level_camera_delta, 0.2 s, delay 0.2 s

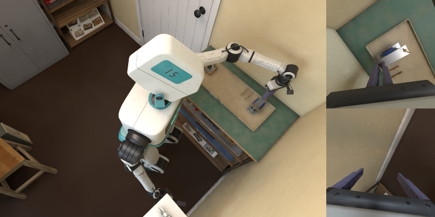R 103 1627 11, 62 77 -15, -65 61 44, 128. L 645 1147 599, 0 100 0, -95 0 -32, 11. Base. Camera 2038, 0 91 41, 100 0 0

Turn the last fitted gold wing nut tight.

R500500500 L500500499500595500490 B500500500
